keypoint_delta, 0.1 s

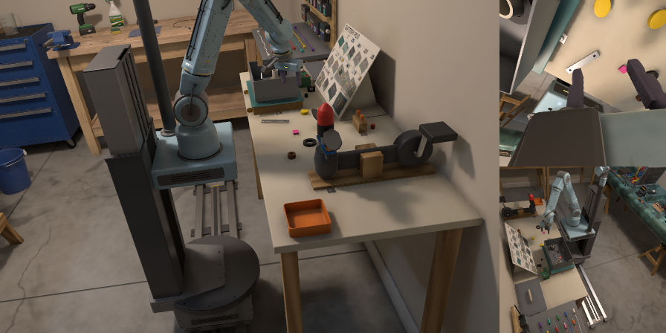R 78 562 1524, 6 99 9, 81 0 -59, 55. Base. Camera 1539, -6 52 85, 99 11 0

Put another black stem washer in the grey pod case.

R514515459518500506486500474 B500500500
